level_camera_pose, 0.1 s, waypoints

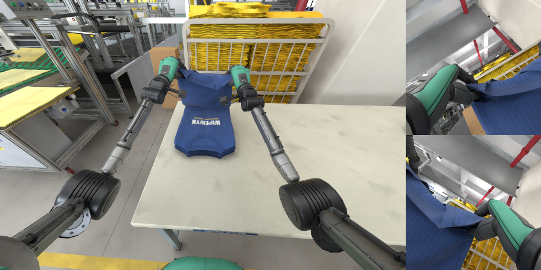R 118 232 647, -20 38 90, -7 -93 37, 4, tips 15 34 124, 25 51 126, 6 53 127, -10 43 56, -22 42 51. L -94 202 646, 29 38 88, -11 92 -36, 3, tips 16 -33 125, 25 -51 126, 7 -51 126, -10 -43 56, -22 -41 51. Base. Head 3 36. Camera 1294, 0 68 73, 100 1 0
R530558412480538590493407537004t500500500i500500500m500500500r500500500l500500500 L476550411529538588489592464003t500500500i500500500m500500500r500500500l500500500 B500500500 E500500

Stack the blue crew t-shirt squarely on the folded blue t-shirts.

R530559410480537591493407537000t504533485i494482492m499481489r500499500 L476552410529537588489593464000t503464483i493518492m497518489
